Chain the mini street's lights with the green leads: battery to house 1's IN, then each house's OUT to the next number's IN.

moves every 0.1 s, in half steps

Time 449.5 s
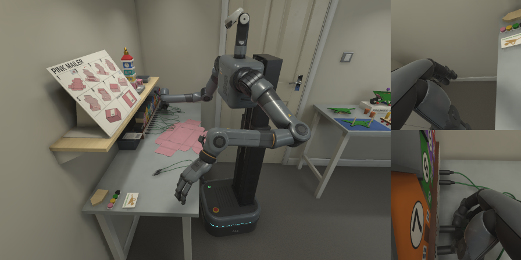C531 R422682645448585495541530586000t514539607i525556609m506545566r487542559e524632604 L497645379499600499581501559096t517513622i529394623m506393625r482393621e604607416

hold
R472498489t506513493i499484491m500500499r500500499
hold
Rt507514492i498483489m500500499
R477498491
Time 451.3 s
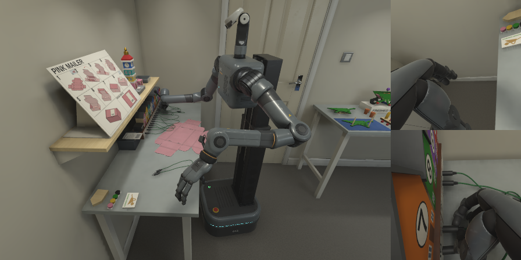C531 R420682645445583496540531586000t511540605i525556609m506545563r486543557e524633603 L498645379499600499581501559096t517513622i529394623m506393625r482393621e604607416

R476494487
hold
hold
R476498489
R476500489
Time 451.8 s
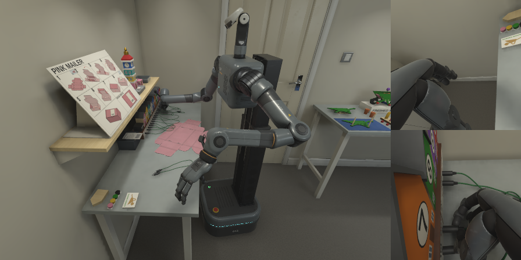C531 R420682645445583497540530586000t511540605i525556609m506545563r486543557e523633603 L498645379499600499581501559096t517513622i529394623m506393625r482393621e604607416

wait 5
R474500487
hold
hold
R474502487
R474506489
hold
hold
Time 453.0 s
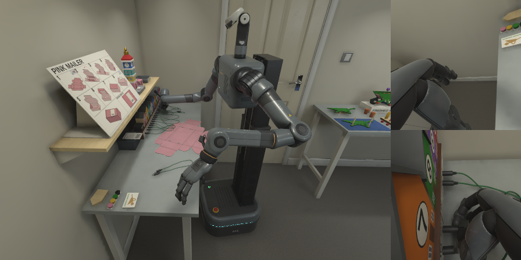C531 R420682645444583497540531586000t511540605i525556609m506545563r486543557e523632603 L498645379499600499581501559096t517513622i529394623m506393625r482393621e604607416

R474502487
R474498487
R474494485
hold
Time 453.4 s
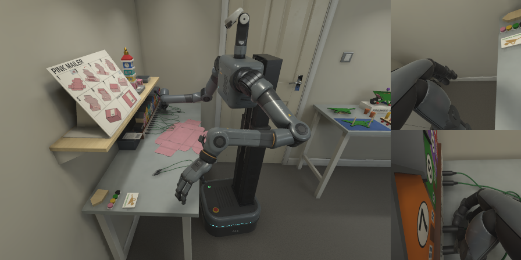C531 R420682645445583496541530586000t511541605i525556609m506545563r486543557e523633603 L498645379499600499581501559096t517513622i529394623m506393625r482393621e604607416

hold
hold
R474498487
R474500487e486494504
hold
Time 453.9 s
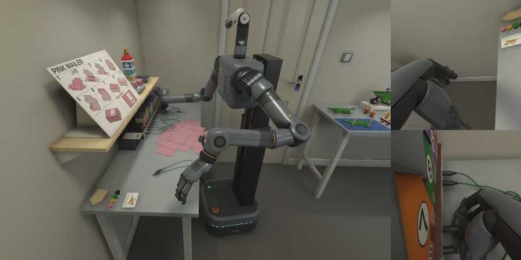C531 R420682645445583497541530586000t511541605i525556609m506545563r486543557e523632603 L498645379499600499581501559096t517513622i529394623m506393625r482393621e604607416

hold
R481500490t509517491i498479486
R487500494t511523485i498474479
R494500497t511524484i498473478
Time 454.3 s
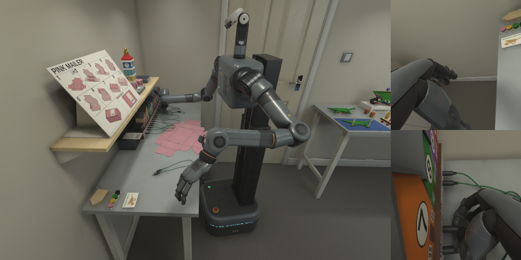C531 R420682645444583496540531586000t511541605i525556609m506545563r486543557e524632604 L497645379499600499581501559096t517513622i529394623m506393625r482393621e604607416

R498500500
R500500498t509517489i498479484m500499503r500499502
R498500498t506502498i499493495m500500506r500498506
R498500498t506491502i500504499m500498508r500499507 L496500500
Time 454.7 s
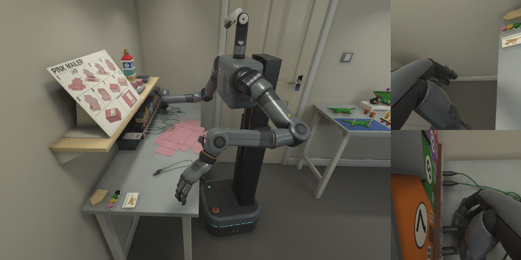C531 R420682645444583496539531587000t512540606i525556609m506544568r487541561e525633604 L498645379499600499581501559096t517513622i529394623m506393625r482393621e605607416

Rt507490502i501506500m500499508r500499506
R496500499t506491502i501506500m500500508r500499505 L496502500
R500502500t503495501i501504500m500501506
R502500502500502500500t500499500i500501500m500501504 L498500500
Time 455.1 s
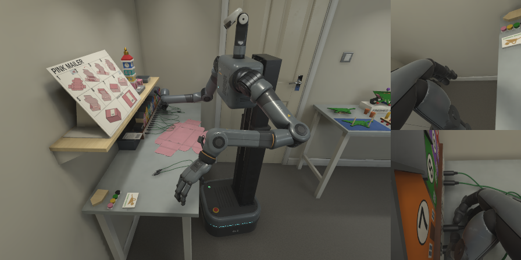C531 R420682645444583496539530587007t518530608i525563609m506544577r487540567e525633604 L497645379499600499581501559096t517513622i529394623m506393625r482393621e605607416

Rt499500500i500499500m500501502
R502496502t499501500
R504492500t499500500i500501500m500501500
R510482501i500501500m500500498
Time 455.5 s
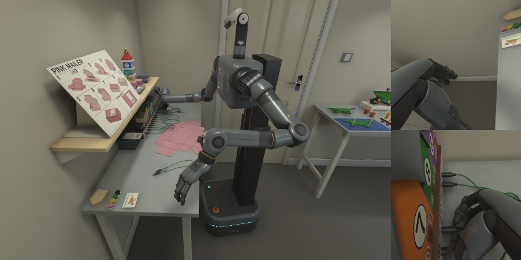C531 R421681645444583496540530587007t517531607i525562609m506545578r487540567e526633604 L497645379499600500581501559096t517513622i529394623m506393625r482393621e604607416

R516474500t500497500i500503500
R524468499m500499498 L502498500
R528468496t500497500i500502500 L504498499
R524476497
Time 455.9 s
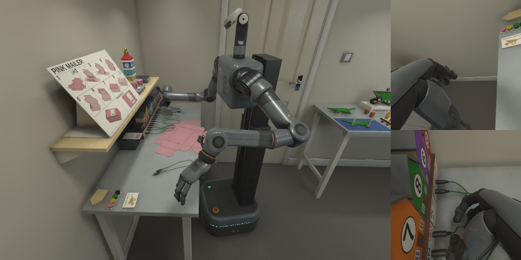C531 R426674645444583497540530587010t517528607i526565609m506544576r487540567e531634605 L497645379499600500581501559096t517513622i529394623m506393625r482393621e604607416

R516484498i500501500
R506492499
hold
R500500500
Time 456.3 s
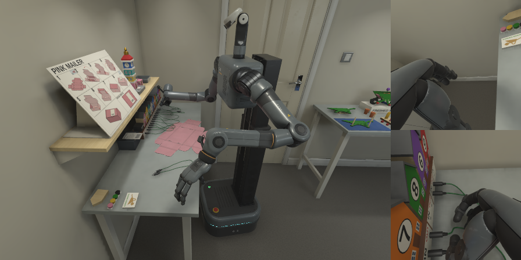C531 R428673645444583497540530587011t517527607i526566609m506544575r487540567e532634605 L497645379499600499581501559096t517513622i529394623m506393625r482393621e604607416

hold
R500502500t500502500i500498500
R496508501500498498500i500498499m500500499r500500499
R490514499499498496500i500498500r500500499
R484524500498498496500t500504500i500496500r500499500
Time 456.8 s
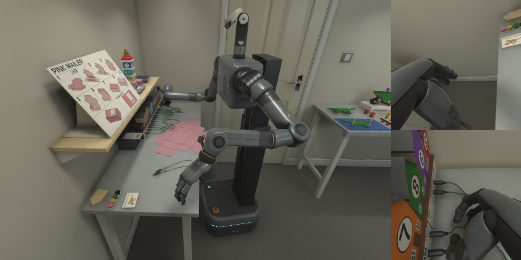C531 R427674645445584496539530587009t517529607i526564608m506544575r487540566e531634605 L497645379499600500581501559096t517513622i529394623m506393625r482393621e604607416

R482532500497498494500r500500501
R488532500i500497500
R494528501500498498500t500498500i500500501e490496503
R494522501t501500499i500497499r500500499
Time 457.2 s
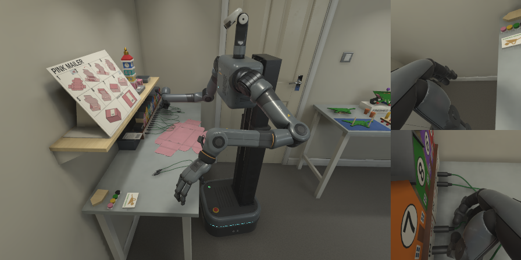C531 R424680644448585494539530587004t517532607i525560609m506544575r487540567e527633605 L497645379499600500581501559096t517513622i529394623m506393625r482393621e604607416

R494514501t500500501i500499500
R492506499t500502499i500498499
R492502499t501506498i500495498m500500498r500500498
Rt500501500i500501500m500500501r500500501
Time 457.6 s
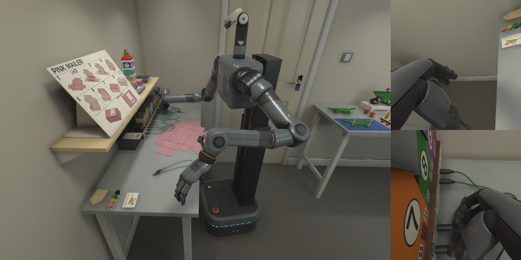C531 R423683644448585494539530587001t517533606i525558608m506544574r487540566e526633605 L497645379499600500581501559096t517513622i529394623m506393625r482393621e604607416

Ri500502501m500500501r500500501
Rt499500502i500502502
Rt500503501i500501501
Rt500504501
Rt500505500
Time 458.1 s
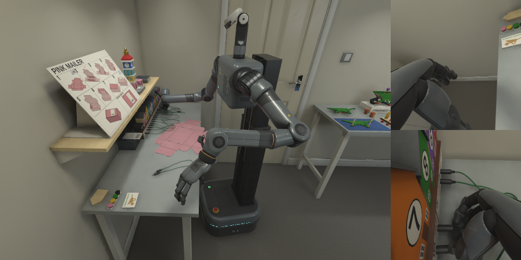C531 R422683644448585494539530587000t517537608i525559609m506544575r487540567e526633605 L497645379499600500581501559096t517513622i529394623m506393625r482393621e604607416

Rt500504500
R500502502t500500499i500498499
Rt501502497i500495497m500500498r500500498
Rt501506496i499491496m500500497r500500497
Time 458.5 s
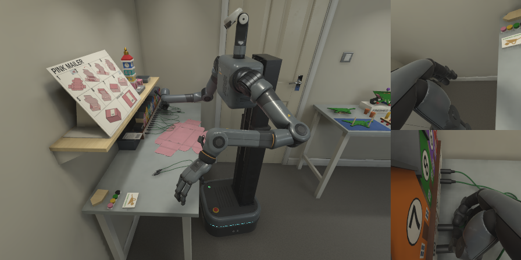C531 R422683644448585494539530587000t517538607i525558608m506544575r487540566e526633605 L497645379499600500581501559096t517513622i529394623m506393625r482393621e604607416

Rt501509495i499491495m500500497
Rm500500497r500500497
Ri499492495m500500497r500500497
Rm500500497r500500497
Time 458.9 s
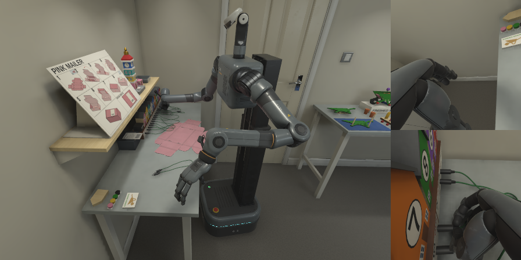C531 R422683645448585494539530587000t517540606i525557608m506544570r487540562e525633605 L497645379499600499581501559096t517513622i529394623m506393625r482393621e604607416

Ri499491495m500500497r500500497
Rt502510495i499489494m500500497r500500497
R496500497t503514492i499486491m500500497
R491498493t504515492i499485490m500500497r500501498
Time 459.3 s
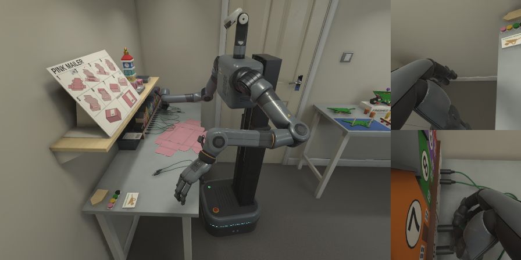C531 R422683645448585494539530587000t517540606i525556608m506544567r487540559e525633605 L497645379499600499581501559096t517513622i529394623m506393625r482393621e604607416

R487496490500500500500m500500497
R482496486i499484490m500501498r500501499
R480496484t504513493r500501499 L500502498
R476496483t504513493i499483489r500501499
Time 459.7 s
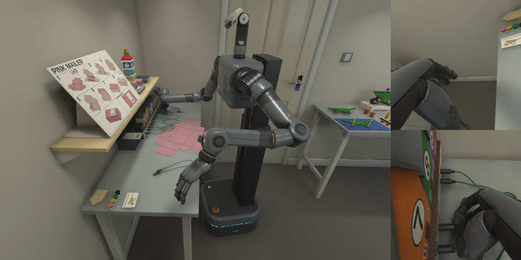C531 R422683644448586494541530586000t516543605i525558609m506545564r487542557e524632604 L497645379499600499581501559096t517513622i529394623m506393625r482393621e604607416

R474496483
R470496484 L497502496
R470498486500496502500 L497504496
R472498486
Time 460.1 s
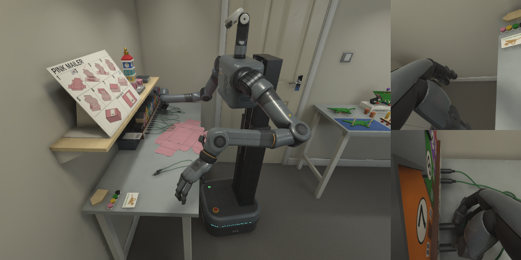C531 R421683644449586495541530586000t516545604i525559609m506545564r487542557e523632604 L498645379499600499581501559096t517513622i529394623m506393625r482393621e604607416

R472498486
hold
Rt505514491i498478485r500501500
R478498489t507520486i498473479
R487498492t507521485i498472478
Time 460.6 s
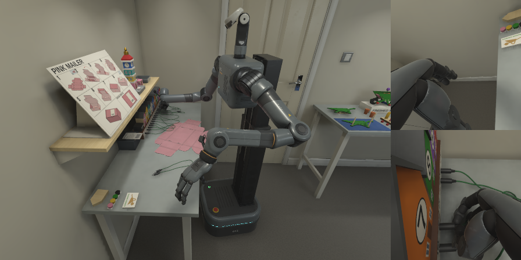C531 R421683644448585494541531586000t516545604i525559609m506545564r486543556e523632604 L498645379499600499581501559096t517513622i529394623m506393625r482393621e604607416

R495500495
R502500498
R502500498 L498502498
L498500500
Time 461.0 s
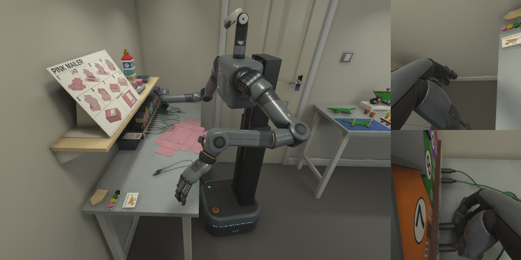C531 R422683644448585494540530586000t516546604i525559610m506545564r486543557e524633604 L498645379499600499581501559096t517513622i529394623m506393625r482393621e605607417

R500498498t505513491i498478484m500500502r500499502 L496500500
Rt503498499i500491494m500500506r500498506
R500498498t501487503i500501499m500499510r500499507 L498502498
Rt501486503i500503499r500499506
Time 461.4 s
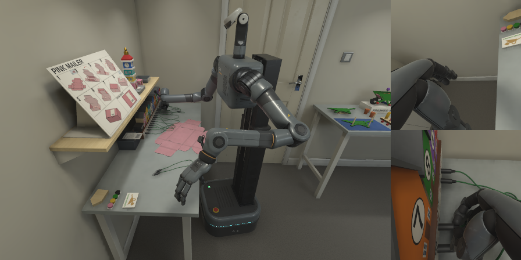C531 R422683644448585493539530587000t517538606i525559609m506544572r487541563e525633604 L497645379499600499581501559096t517513622i529394623m506393625r482393621e604607416

Rt501487503i500504500m500500505r500499505 L498500500
Rt500493501i500503500m500500502
Rt500496501i500501500
L500500500
R502498498i500499500
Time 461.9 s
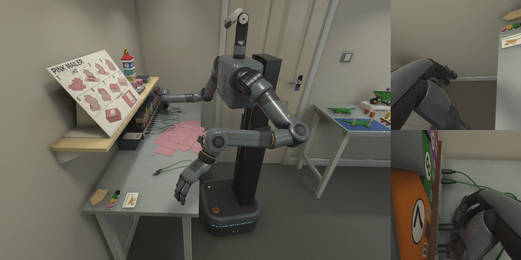C531 R422682644448585493539530587006t518530607i525562609m506544575r487540567e525633604 L497645379499600499581501559096t517513622i529394623m506393625r482393621e604607416

R504492498t500497501i500501500
R508482497t500498501i500501500 L502500500
R516472500t500498500i500503500
R526468501e526502511 L502500500
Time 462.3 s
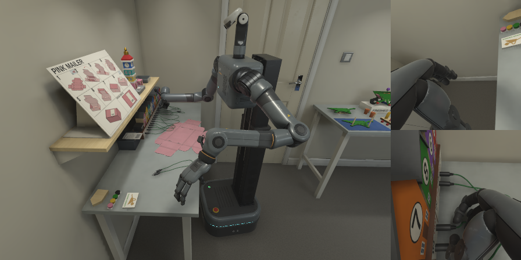C531 R424679643448585494539530587009t518528608i525563609m506544575r487540567e527633604 L497645379499600500581501559096t517513622i529394623m506393625r482393621e604607416

R528468500i500502500e530502512
R524474499
R516482500i500501500
hold
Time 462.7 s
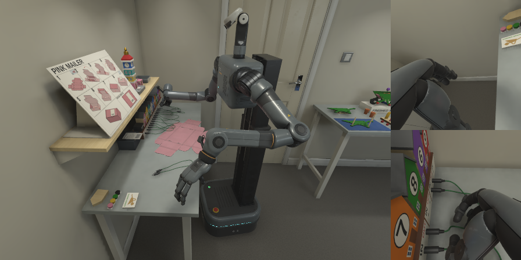C531 R429673643448585494539530587011t517527608i526565609m506544575r487540567e532634606 L497645379499600500581501559096t517513622i529394623m506393625r482393621e604607416

R502498500
hold
hold
R514502500502496500500
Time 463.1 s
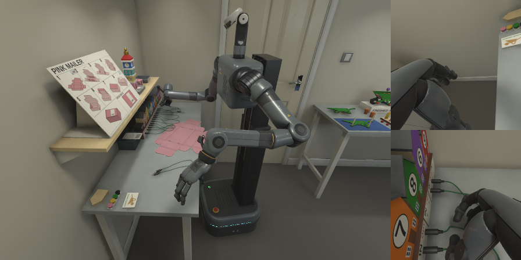C531 R429673643448585494539530587011t517527608i526566609m506544575r487540567e533634606 L497645379499600500581501559096t517513622i529394623m506393625r482393621e604607416

R530502500504490499500t500498500i500502500
R557502501508482499500
R577502502510476499500
R593504504512472498500e613492520
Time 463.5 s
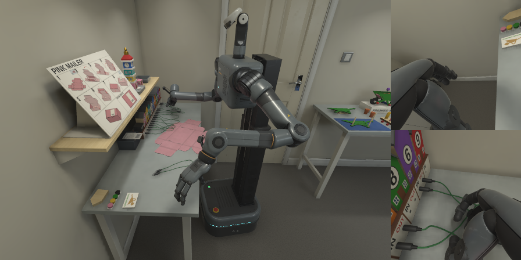C531 R443674643450586492526524594014t517525608i526567609m506544575r487540567e546635608 L497645379499600500581501559096t517513622i529394623m506393625r482393621e604607416

R599504504514470498500e624480521
R601504501514468498500e627470514
R599504502514466500500e624460506
R595504502514468500500e617452501
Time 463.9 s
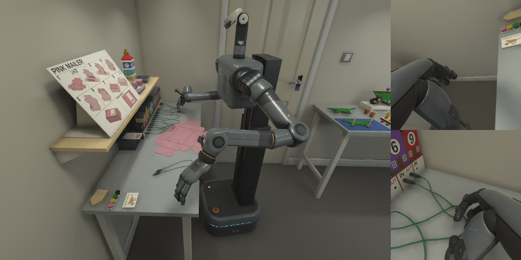C531 R465675643453588490503513599014t517525608i526568609m506544575r487540567e573629611 L497645379499600500581501559096t517513622i529394623m506393625r482393621e604607416

R587504501512472502500e602448497
R565504502508480501500
R543504503504486501500
R518502502
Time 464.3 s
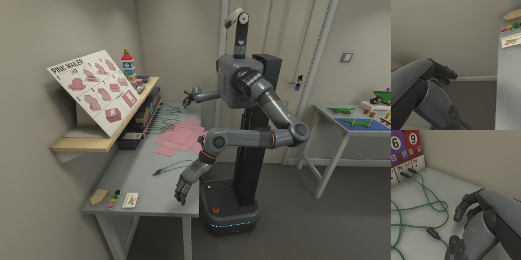C531 R477675643453588488489507599014t517525608i526568609m506544575r487540567e590620609 L497645379499600500581501559096t517513622i529394623m506393625r482393621e604607416

hold
hold
hold
R498500496500504500500
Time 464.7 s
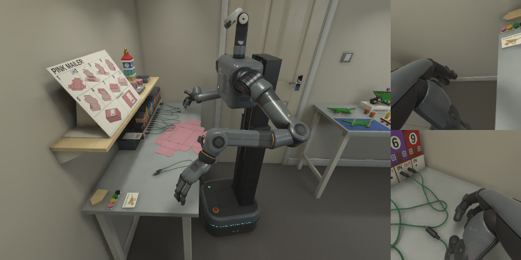C531 R477675643453588488489507599014t517525608i526568609m506544575r487540567e591619609 L497645379499600500581501559096t517513622i529394623m506393625r482393621e604607416

R495500495502510500500
R493500489502518500500t500503499i500497499m500500499r500500499
R490504487500524500500t500501500i500498500m500500501r500500501
R491510489500522500500t500504499i500496499m500500499r500500499
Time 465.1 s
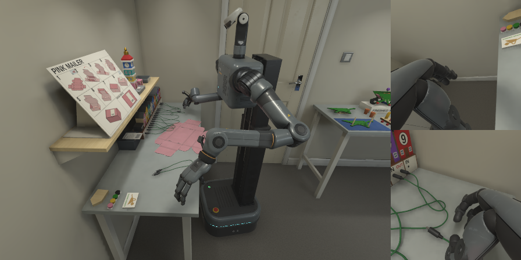C531 R475676642452587495503507600011t517527607i526565608m506544575r487540567e587624605 L497645379499600499581501559096t517513622i529394623m506393625r482393621e604607416

R491514493500516498500t500500501i500500501m500500501r500500501e476520489
R495516495500510498500e485512496
R498514498
R500508500t500499500i500501500
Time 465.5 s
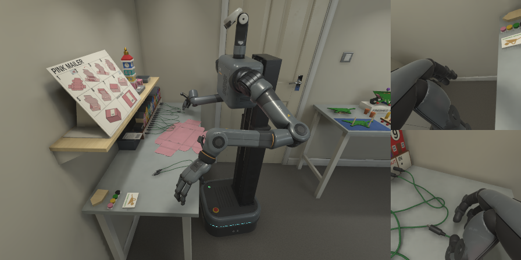C531 R474679641452588498509507599011t517527608i526565609m506544575r487540567e584627603 L497645379499600499581501559096t517513622i529394623m506393625r482393621e604607416

hold
Rr500500499
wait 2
R494506503
R486512504
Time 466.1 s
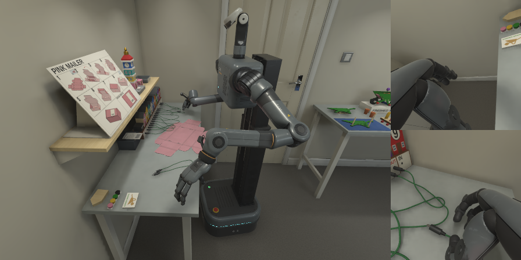C531 R474679641452588498509507599012t517526608i526566609m506544575r487540566e583628603 L497645379499600500581501559096t517513622i529394623m506393625r482393621e604607416

R476522505500500502500
R469530506
R470532506
R478528505
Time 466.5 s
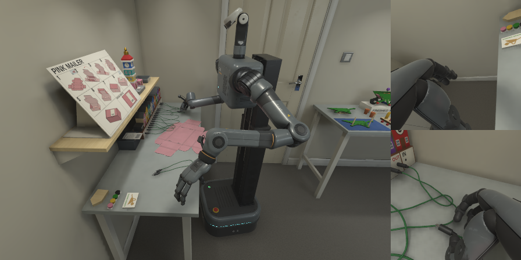C531 R468685642452588498509507599012t517526608i526566609m506544575r487540566e577631603 L497645379499600500581501559096t517513622i529394623m506393625r482393621e604607416

R490522503
R498518500
R500514500
R500510500
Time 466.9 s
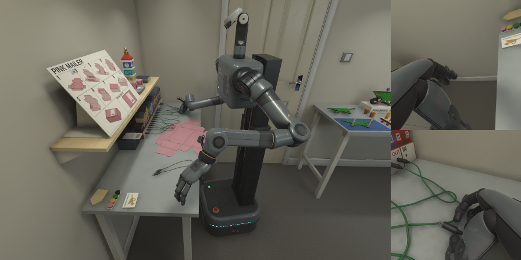C531 R467688643451587499509507599012t518527607i526566609m506544575r487540566e575632603 L497645379499600500581501559096t517513622i529394623m506393625r482393621e604607416

R500510500
hold
hold
R500504500
R502500502t499500501e503496508
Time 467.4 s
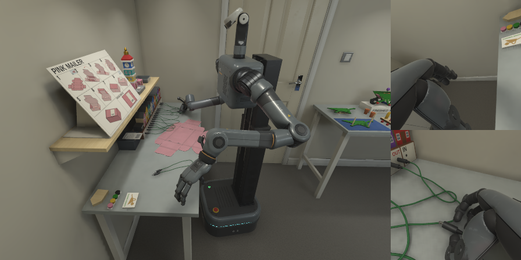C531 R467688643451587498509507599012t518527607i526566609m506544575r487540566e575632603 L497645379499600500581501559096t517513622i529394623m506393625r482393621e604607416

R502502502i500499500
R502504500 L500498500
hold
Rt499504500i499495500
